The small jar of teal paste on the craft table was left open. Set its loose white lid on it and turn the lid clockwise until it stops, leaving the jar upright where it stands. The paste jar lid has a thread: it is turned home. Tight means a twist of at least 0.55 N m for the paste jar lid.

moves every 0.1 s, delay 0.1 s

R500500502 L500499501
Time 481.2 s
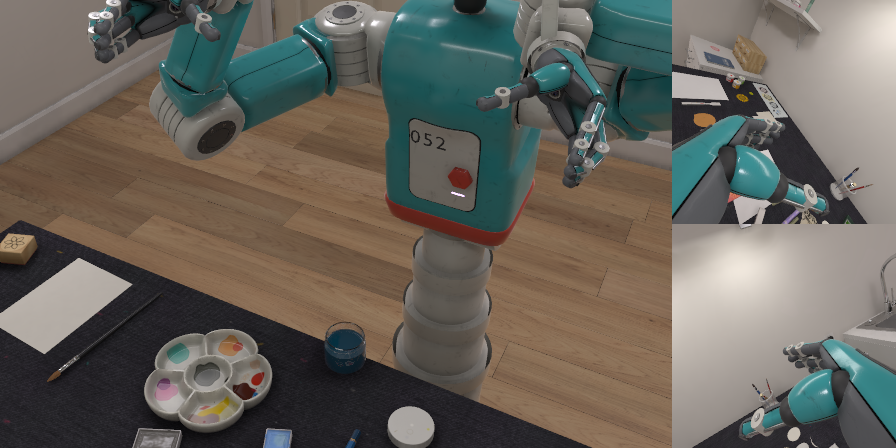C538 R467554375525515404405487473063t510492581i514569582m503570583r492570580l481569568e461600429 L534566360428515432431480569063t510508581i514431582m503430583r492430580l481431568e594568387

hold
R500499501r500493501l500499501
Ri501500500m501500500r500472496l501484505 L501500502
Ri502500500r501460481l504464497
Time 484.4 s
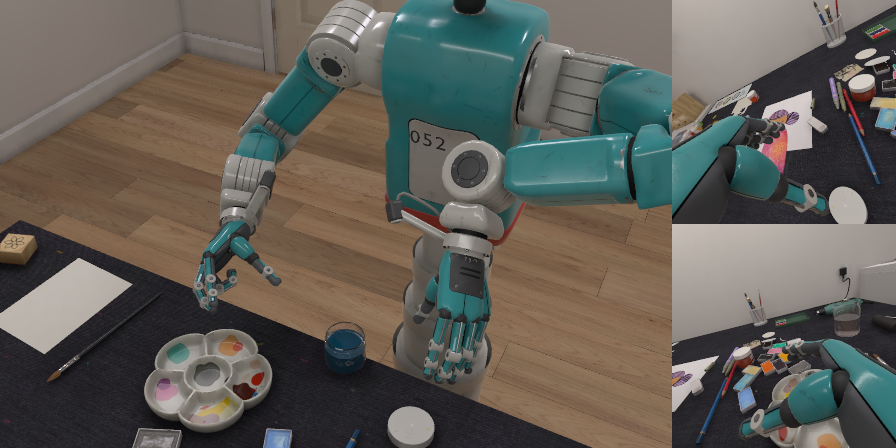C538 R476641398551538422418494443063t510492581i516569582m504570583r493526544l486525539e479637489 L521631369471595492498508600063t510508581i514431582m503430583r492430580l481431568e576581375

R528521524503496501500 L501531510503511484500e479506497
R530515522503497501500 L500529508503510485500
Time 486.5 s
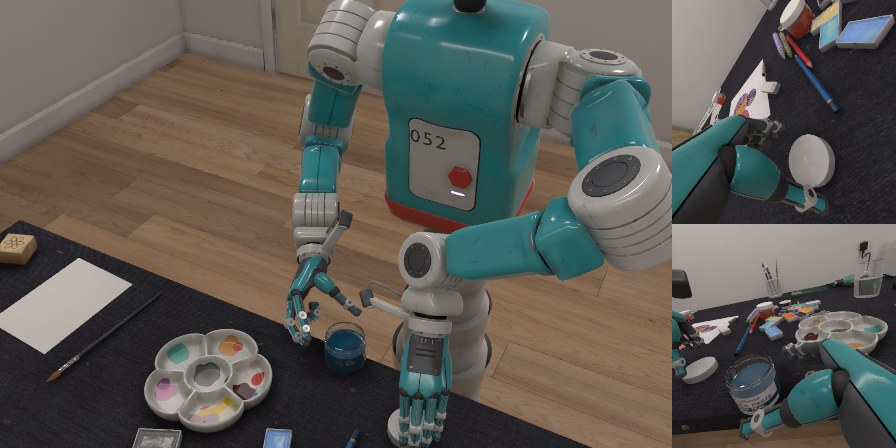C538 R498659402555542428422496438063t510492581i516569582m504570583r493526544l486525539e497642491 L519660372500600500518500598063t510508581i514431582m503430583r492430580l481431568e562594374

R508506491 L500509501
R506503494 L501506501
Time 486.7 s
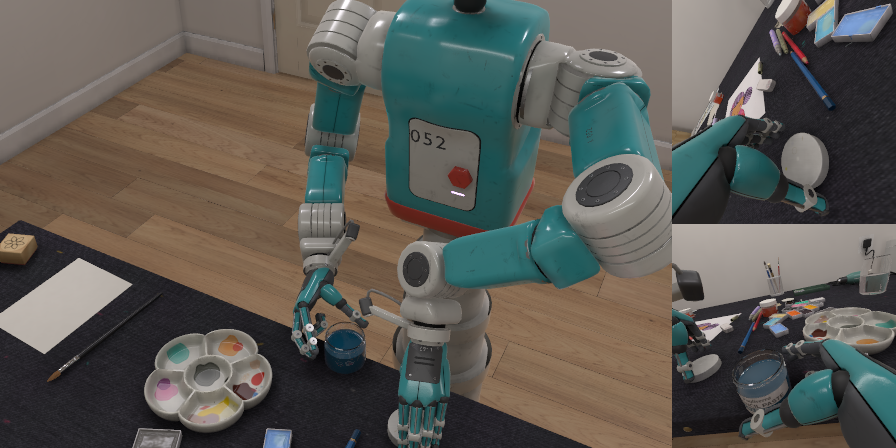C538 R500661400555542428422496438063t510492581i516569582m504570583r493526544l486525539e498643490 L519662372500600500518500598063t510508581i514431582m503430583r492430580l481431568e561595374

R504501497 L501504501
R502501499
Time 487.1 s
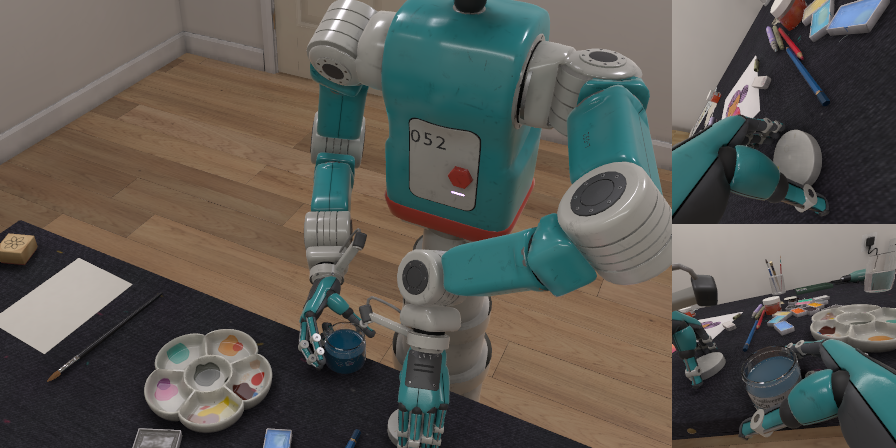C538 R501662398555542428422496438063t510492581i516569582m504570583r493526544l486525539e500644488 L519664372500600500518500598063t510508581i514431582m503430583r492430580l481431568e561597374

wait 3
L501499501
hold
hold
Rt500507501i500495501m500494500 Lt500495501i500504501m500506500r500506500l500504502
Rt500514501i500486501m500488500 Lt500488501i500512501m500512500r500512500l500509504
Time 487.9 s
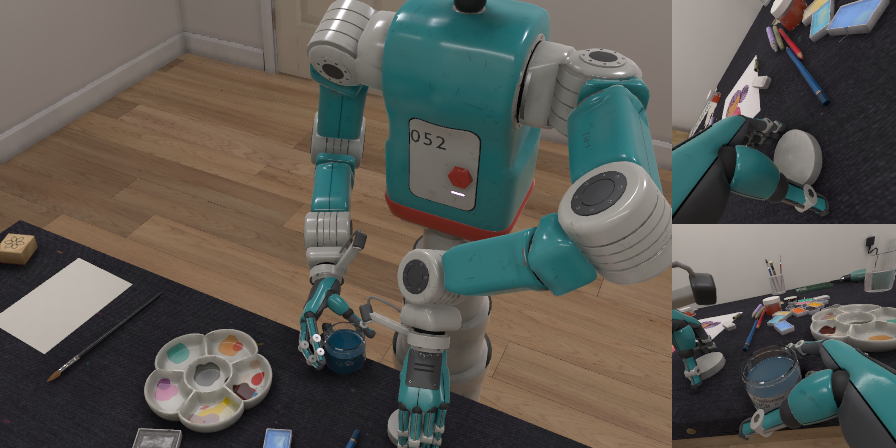C538 R501662398555542428422496438063t510492581i516569582m504570583r493526544l486525539e500644488 L519664372500600500518500598063t510507581i514431582m503430583r492430580l481431568e561597374

Rt500513500m500488500 Lt500487500i500513500m500512500r500512500
Rt500505500i500497500m500498500 Lt500489500i500510500m500511500r500511500l500507502
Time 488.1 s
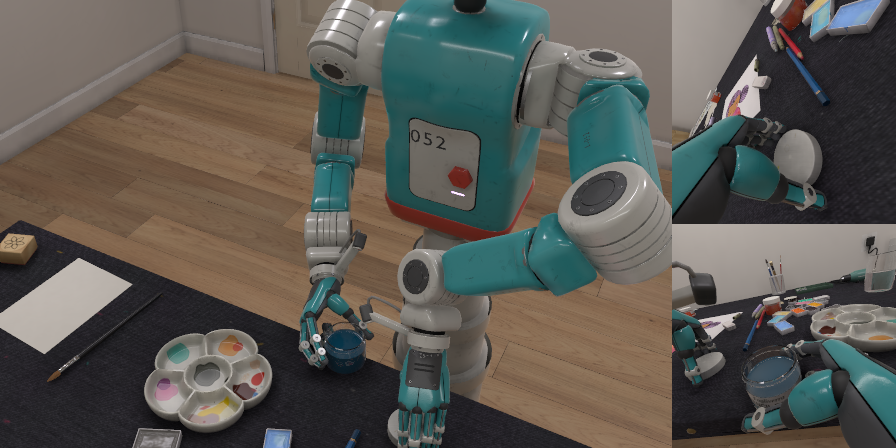C538 R501662398555542428422496438049t510502583i516560583m504562583r493526544l486525539e500644488 L519664372500600500518500598051t510500583i514439583m503438583r492438580l481437570e561597374

Rt500507500i499499500m500498500r500500499 Lt500502500i500497500m500502500r500505500l500507501
Rt501518499i499494500m500493499r500500498l500500498 Lt500491501i500502501m500501500l500504501
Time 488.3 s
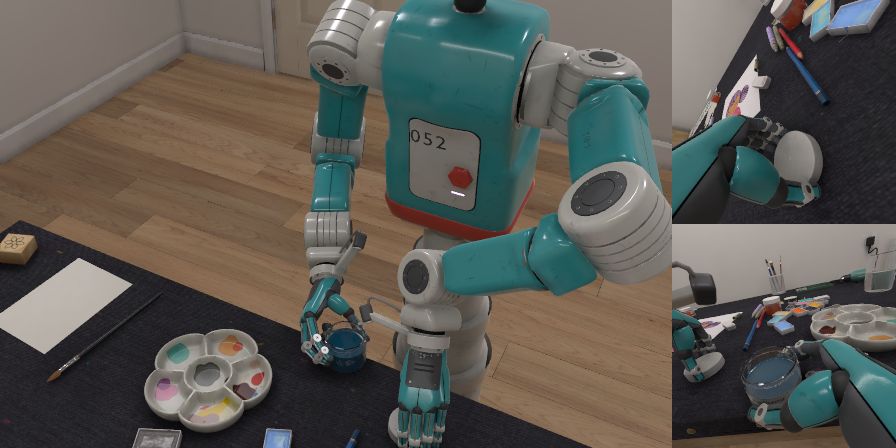C538 R501662398555542428422496438047t510503582i516559583m504560583r493526544l486525539e500644488 L519664372500600500518500598047t510499582i514441583m503442583r492444580l482441572e561597374

Rt502525496i499488499m500488498 Lt501479499i500508500m500503500
Ri499487499r500500498 Lt501471496i500514499m500507499
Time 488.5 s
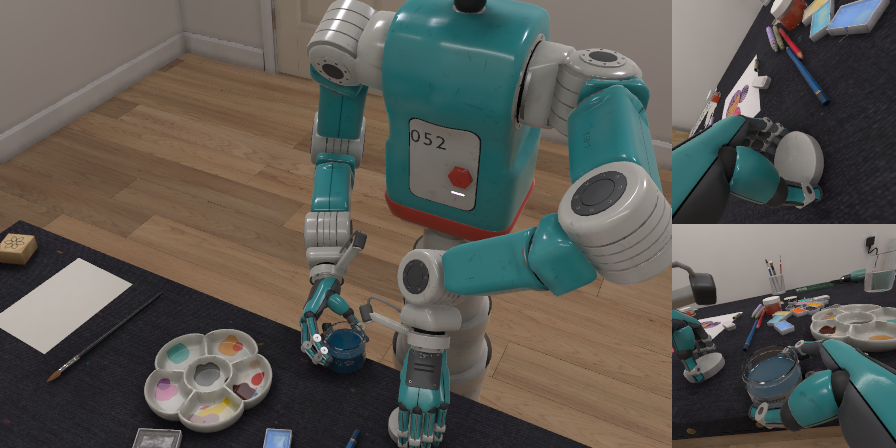C538 R501662398555542428422496438044t510505582i515559583m504560583r493526543l486525538e500644488 L519664372500600500518500598048t510498583i514440583m503441583r492445580l481444572e561597374

Rt502525494i499484498m500485497r500500498l501500498 Lt501475496m500509499r500501500
Lr500505500
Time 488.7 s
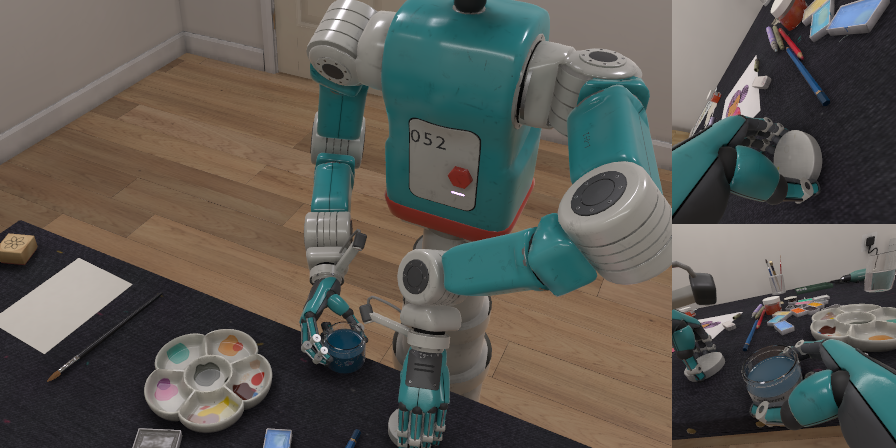C538 R501662398555542428422496438043t510506582i515559583m504559582r493526541l486525538e500644488 L519664372500600500518500598045t510496583i515441583m502440583r492444580l481444572e561597374

Rr500500498 L500498501
Rt502527494i500487499m499487498l500500498 L500494502500499500500
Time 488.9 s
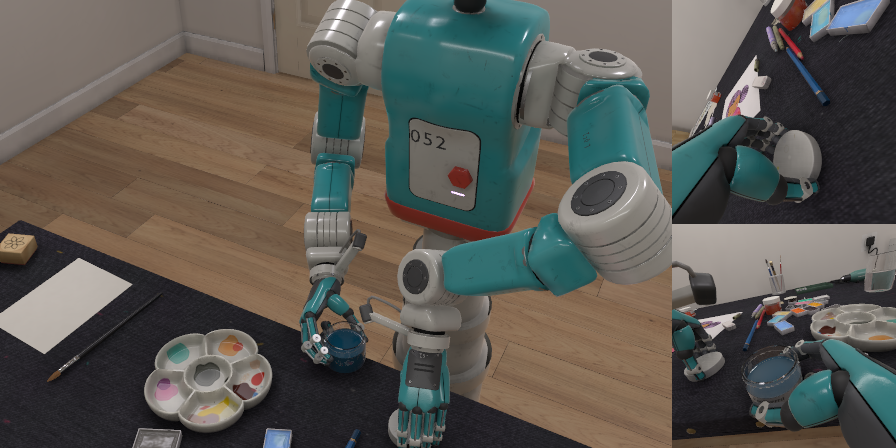C538 R501662398555542428422496438043t510505582i515557583m505558582r494526540l487525536e500644488 L519664372500600500518500598045t511496583i515441583m502440583r491445580l481444572e561597374

L500489503500497500500i499513499
Rm499488498r500500498 L498484504500492500500
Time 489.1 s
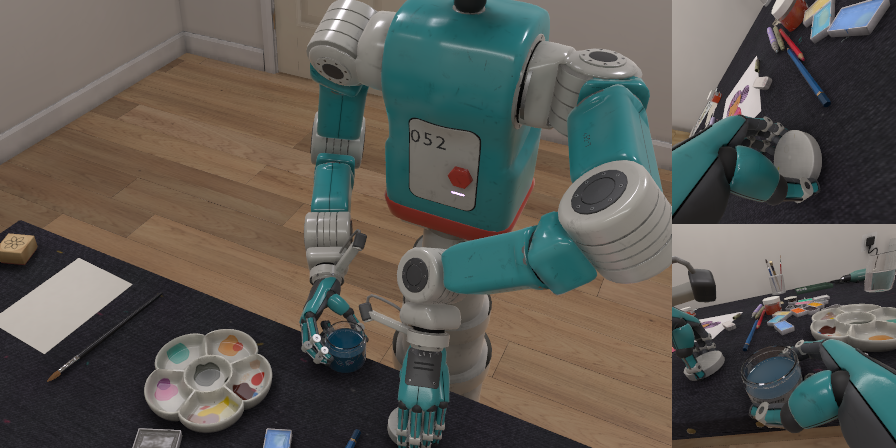C538 R501662398555542428422496438043t510505582i515557583m504558582r494526540l487525536e500644488 L519663373500600500517500598045t511496583i515441583m502441583r491446581l481444572e561596374

Rt501525495i499488499l500501499 L496480507500488500500
L493479512500486500500
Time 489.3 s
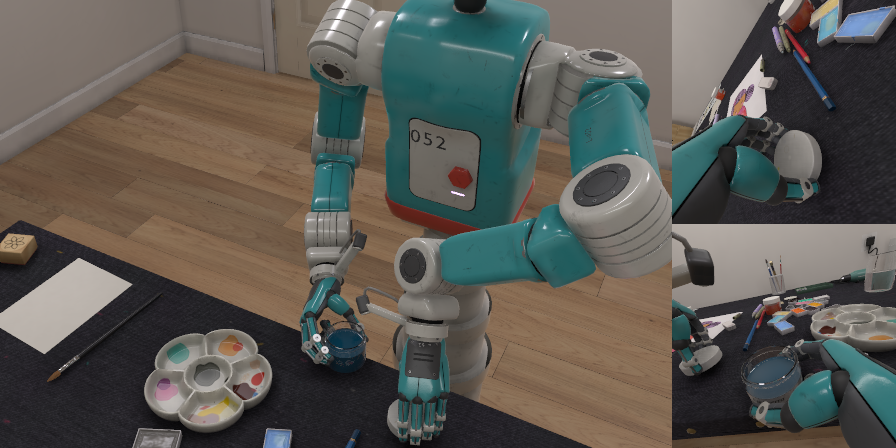C538 R501662398555542428422496438043t510505582i516557583m504558582r494526539l486525535e500644488 L518659373500600500510500600045t511496583i514441583m502441583r491446581l481444572e559593374

Rt501524495m500489498r500501499 L490480516500484500500
Rt501524496 L487484519500483500500
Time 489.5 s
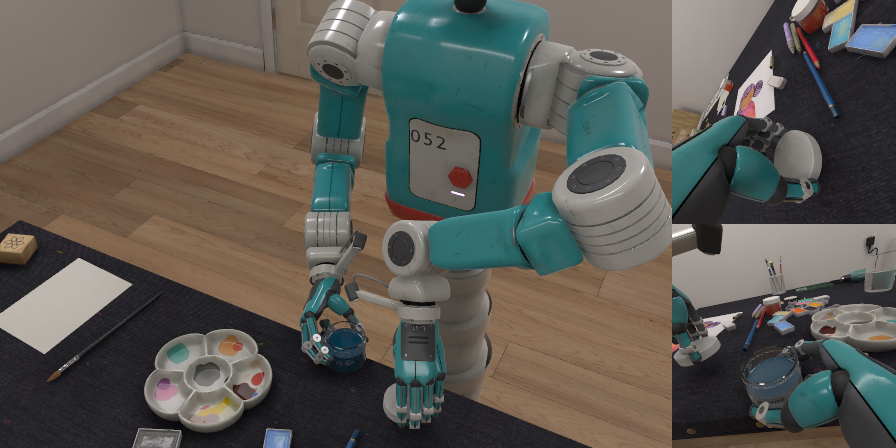C538 R501662398555542428422496438043t510505582i516558583m504558582r494526538l486526534e500644488 L517655375500600500502500600045t511496583i514441583m502441583r491446581l481444572e558593375

Rl500501500 L485488521500483500500t499476496m501509499r501503499
Ri499489499r500501500 L485492523500483500500
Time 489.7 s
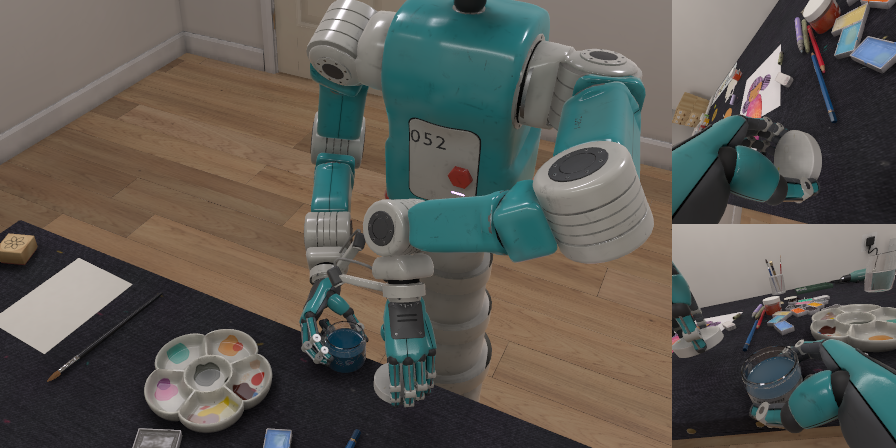C538 R501662398555542428422496438043t510505582i516558583m504558582r494527537l486526534e500644488 L514652379500600500489500599045t511496583i514441583m502441583r491446581l481444572e553592376

L485495523500483500500
L485498524500484500500
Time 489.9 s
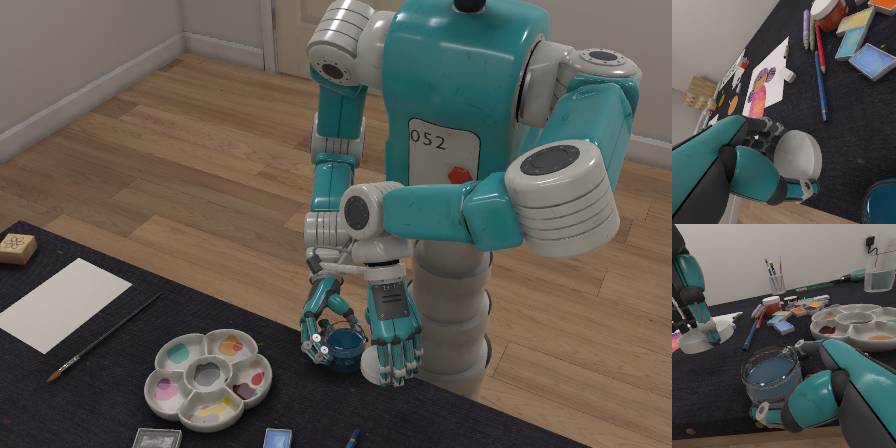C538 R501662398555542428422496438043t510505582i515558583m504558582r494527537l486527534e500644488 L510650385500600500473500596045t510496583i514441583m503441583r492445580l481444572e544594380

L485500524500484500500
Rt502525495i500488499m500488498r499501499 L486502521500485500500
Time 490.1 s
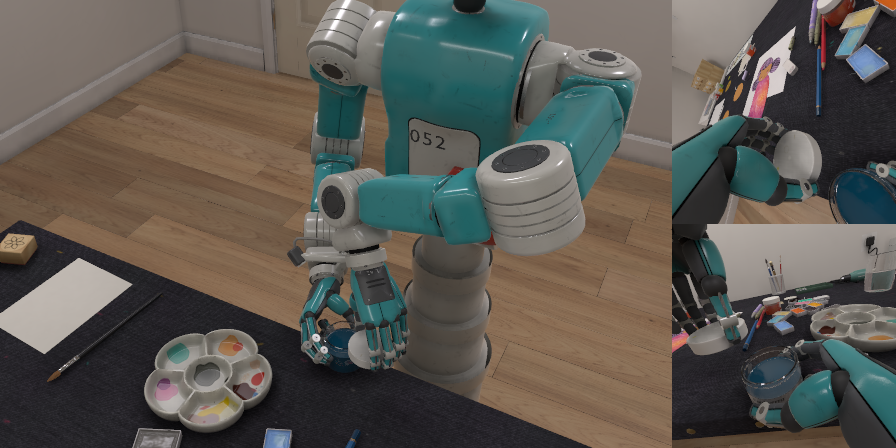C538 R501662398555542428422496438043t510505582i515558583m504558582r494528538l486527534e500644488 L507650389500600500465500594045t510496583i514441583m503441583r492445580l481444572e541595381

Rt502527494i500487499 L488503518500487501500e483516514
L492503514500490501500e490517510
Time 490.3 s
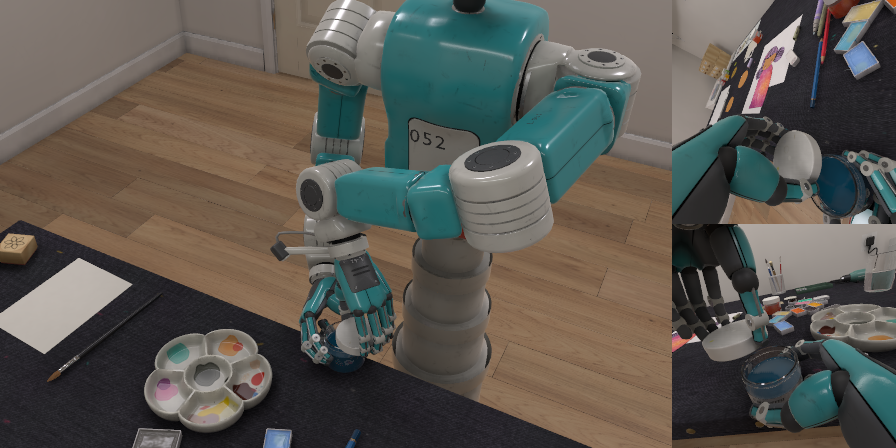C538 R501662398555542428422497438043t510505582i516558583m504558582r493528537l486527534e500644488 L503650394500600500452500588045t510496583i514441583m503441583r492445580l481444572e535599386

Rm499487498 L496502509500493500500e494513507
L498501505
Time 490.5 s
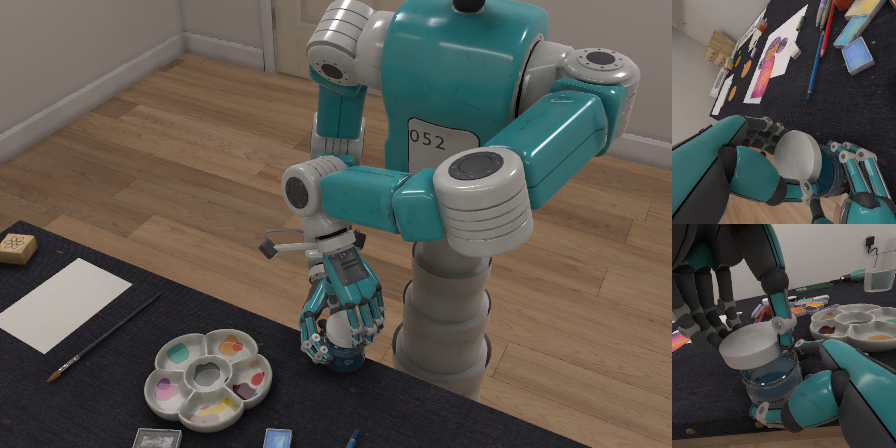C538 R501662398555542428422497438043t510505582i516558583m505558582r493528537l486527534e500644488 L502651397500600500446500584045t510496583i514441583m503441583r492445580l481444572e533602388

Rt502525495m499488498 L500500502
hold
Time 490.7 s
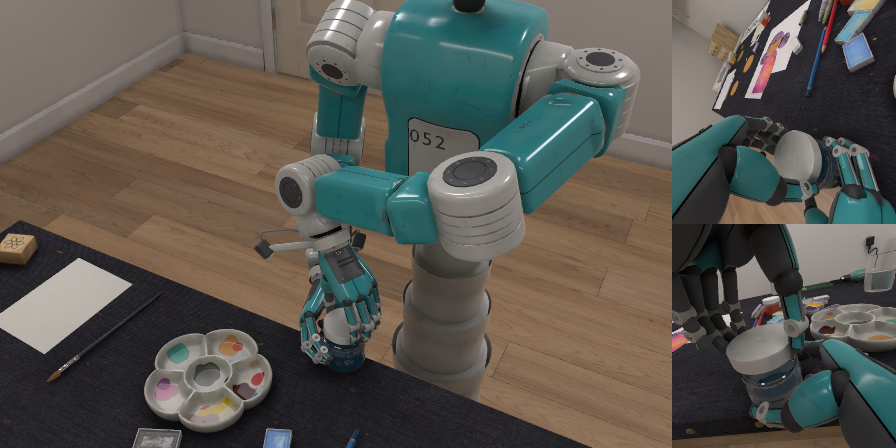C538 R501662398555542428422497438043t510505582i516558583m504558582r493528537l486527534e500644488 L501651398500600500445500583045t510496583i514441583m503441583r492445580l481444572e533602388

Rt502524496i499488499
Rt502523496m500489498
Ri499489499
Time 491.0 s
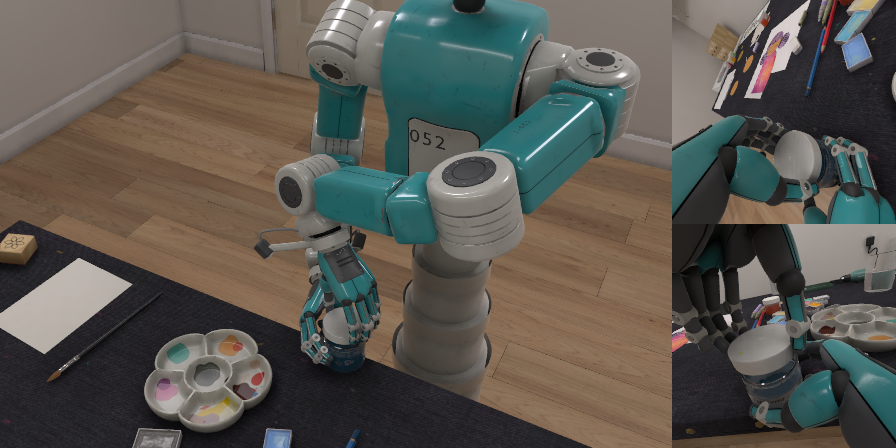C538 R501662398555542428422497438043t510505582i516558583m504558582r493528537l486527534e500644488 L501651398500600500445500583045t510496583i514441583m503441583r492445580l481444572e533602388

hold
L502500499
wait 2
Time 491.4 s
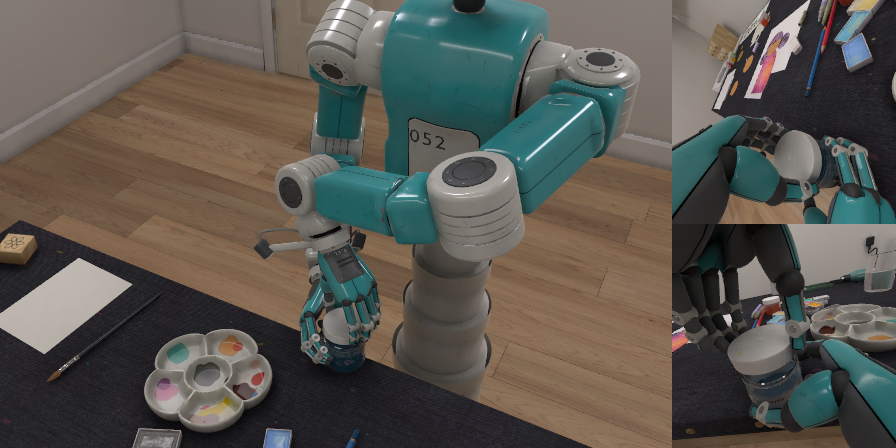C538 R501662398555542428422496438043t510505582i516558583m504558582r493528537l486527534e500644488 L501651397500600500445500583045t510496583i514441583m503441583r492445580l481444572e533602388

Lt501476496i498513499r501504500
Rt501522497i499489500
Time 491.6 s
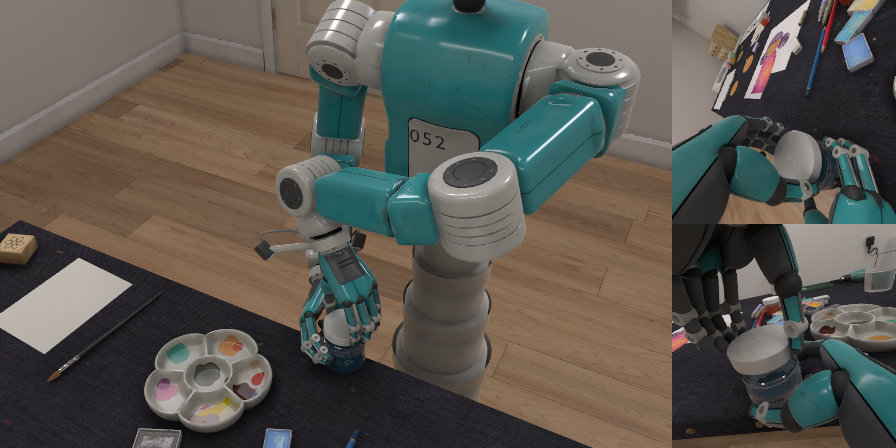C538 R501662398555542428422496438043t510505582i516558583m504558582r493528537l486527534e500644488 L501651397500600500445500583045t510496583i514441583m503441583r492445580l481444572e533602388

L501501501
L501505503
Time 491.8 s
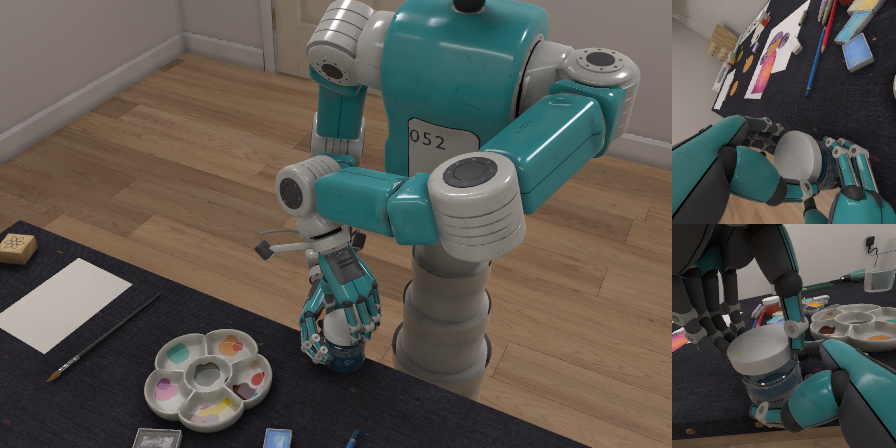C538 R501662398555542428422496438043t510505582i516558583m504558582r493528537l486527534e500644488 L501652397500600500445500583045t510496583i513441583m502441583r492445580l481444572e533602388

Rt502525495i499487499m499488498 L502508503e500510502
Rt502527494 L502508501e502513501
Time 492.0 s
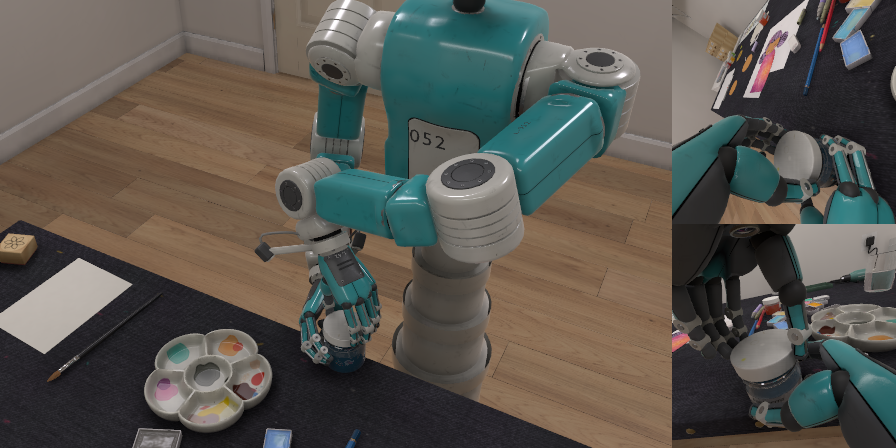C538 R501662398555542428422497438043t510505582i515558583m504558582r493528537l486527534e500644488 L501653398500600500445500584045t510496583i513441583m502441583r492446580l481444572e533604389

Rm500487498 L502506500e502511501
Ri500486499m500487498 L501504500e502508501
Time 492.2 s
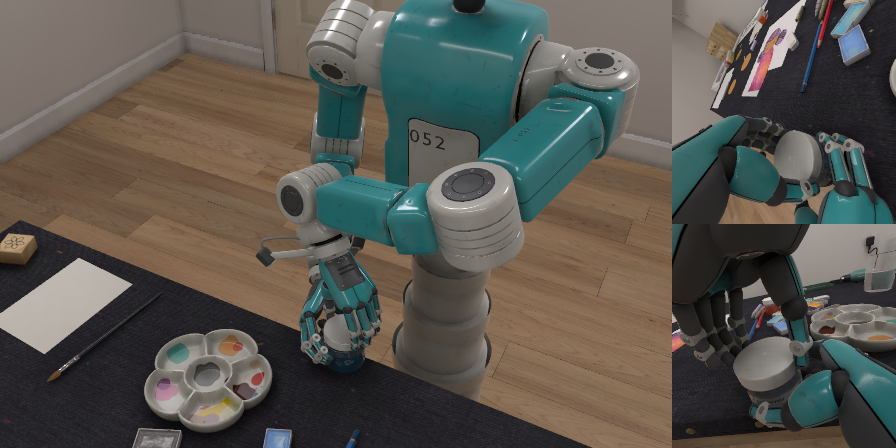C538 R501662398555542428422496438043t510505582i515558583m504558582r493528537l486527534e500644488 L501655398500600500445500583045t511496583i513441583m502441583r492446580l481444572e534607389

L501502501500504500500e503507500
L501501501500511500500e505508498
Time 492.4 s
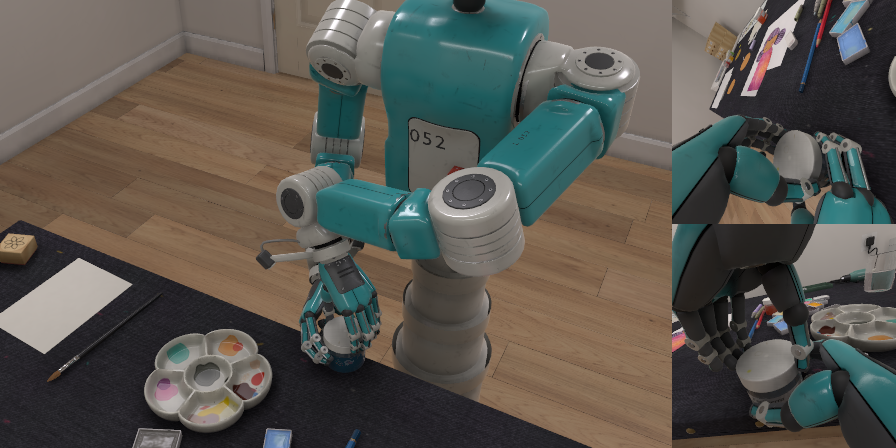C538 R501662398555542428422496438043t510505582i516558583m504558583r493528537l486527534e500644488 L501655398500600500445500584045t511496583i513441583m502441583r492446580l481444572e534608389

L501501501500522500500e509509495
L501501501500534500500e513504491
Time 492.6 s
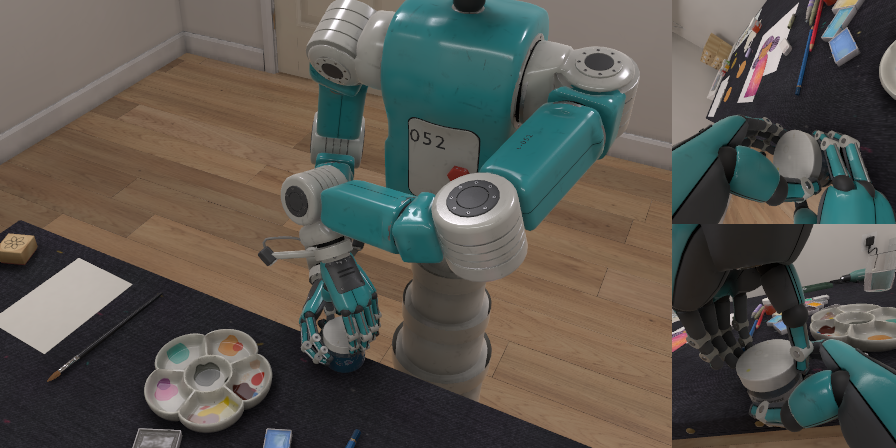C538 R501662398555542428422497438043t510505582i516558583m504558583r493528537l486527534e500644488 L501655398500600500460500591045t512496583i513441583m502441583r492446580l481444572e536610388

L501501502500542501500t498476496i500514500r500503500e512489487
R501499500500500500500 L501501502500546501500
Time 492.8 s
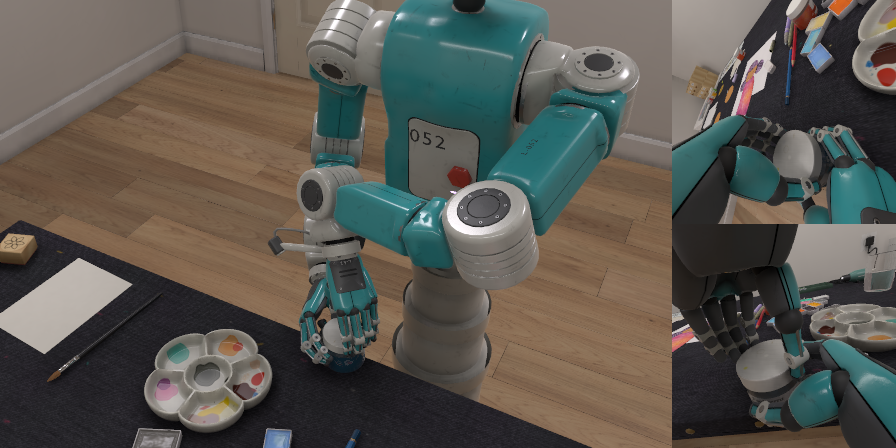C538 R501662398555542428422497438043t510505582i516558583m504558583r493528537l486527534e500644488 L501655398500600500480500598045t512496583i513441583m502441583r492446580l481444572e537610387

L501501502500548500500
L502501502500549499500t497476496i500514499m501508498e521486485
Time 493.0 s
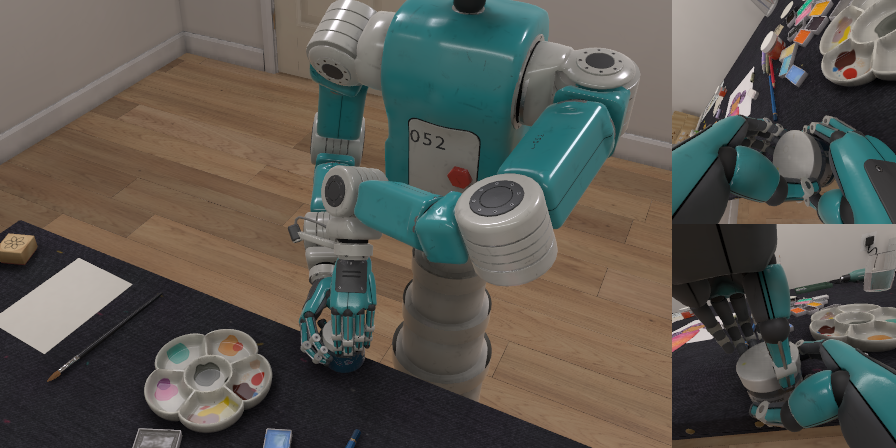C538 R501662398555542428422497438043t510505582i516558583m504558583r493528537l486527534e500644488 L501655398499600500514500599045t511496583i513441583m502441583r491446580l481444572e540606384

L502501502500549499500
L502501502500549500500
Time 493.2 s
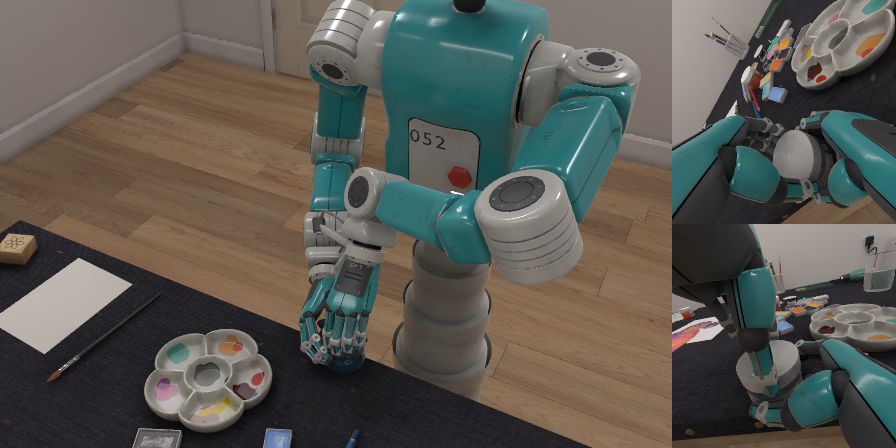C538 R501662398555542428422497438043t510505582i516558583m504558583r493528537l486527534e500644488 L501655398500600500548500588045t511496583i514441583m502441582r491446580l481444572e544603380

L502501502500549500500
L502501501500549500500
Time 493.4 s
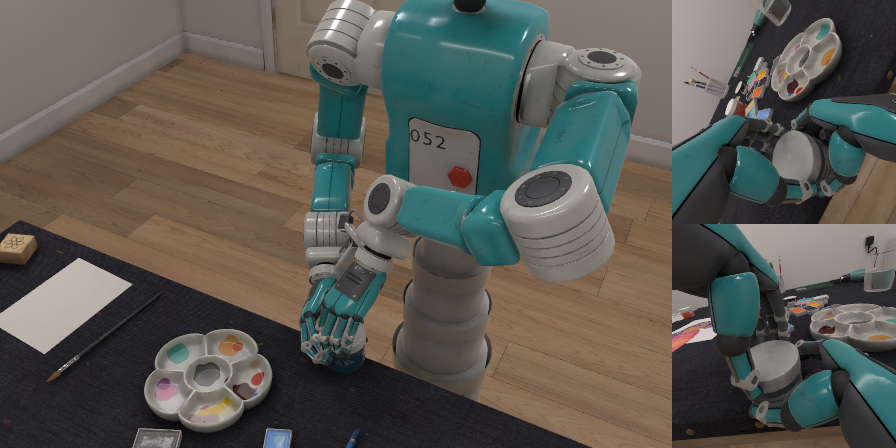C538 R501662398555542428422497438043t510505582i516558583m504558583r493528537l486527534e500644488 L501656399500600500581500559045t509496582i513441583m502441582r491445580l481444572e551598377

L503501501501549499500e523487493
L503501502501549499500e523495494
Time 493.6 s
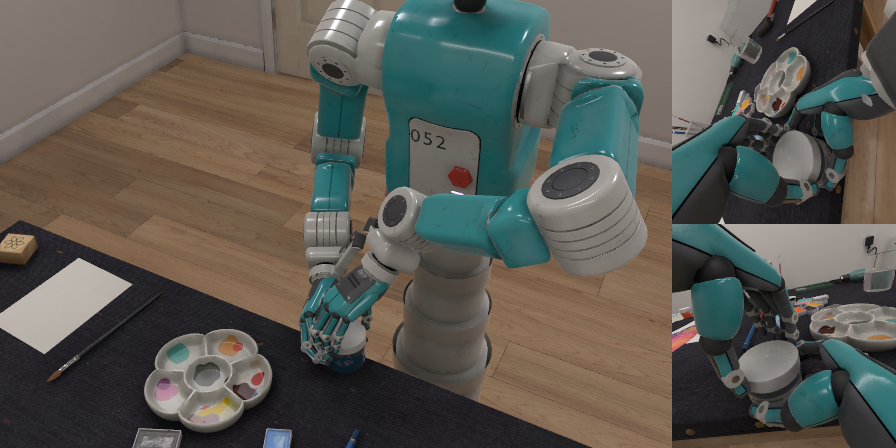C538 R501662398555542428422497438043t510505582i516558583m504558583r493528537l486527534e500644488 L502656399501600500596499527045t510496582i513441583m502441582r491445580l481444572e556595375

L502501501500544500500e513493497
L501501502500537501500
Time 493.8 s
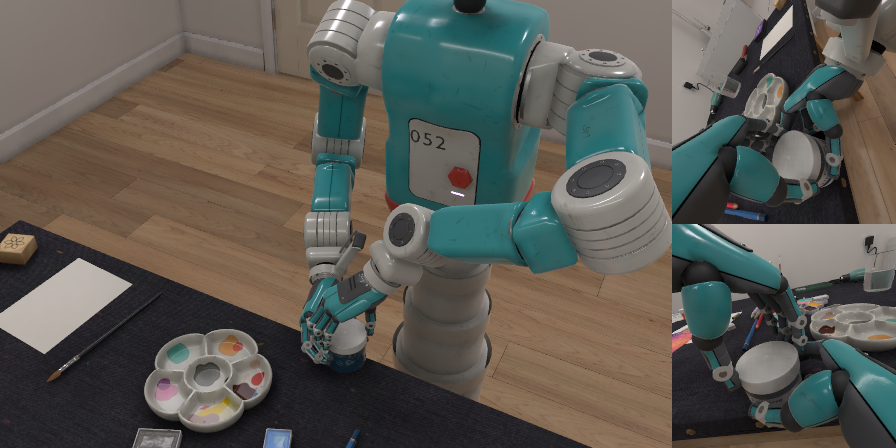C538 R501662398555542428422497438043t510504582i516557583m504557583r493528537l486527534e500644488 L502656399500600500600499494045t510496582i514441583m502441582r491445580l481444572e560593374

L501500502500525500500
Rt500526495i499487499m500489498 L501500501500512500500
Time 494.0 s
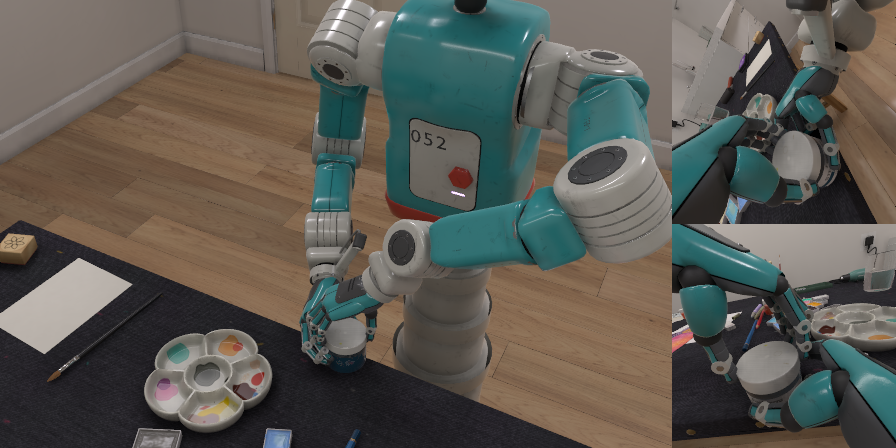C538 R501662398555542428422497438043t510504582i516557583m504557583r493528537l486527534e500644488 L502655399500600500597500475045t510496582i514442583m501441582r491446580l481444572e557589375

hold
hold
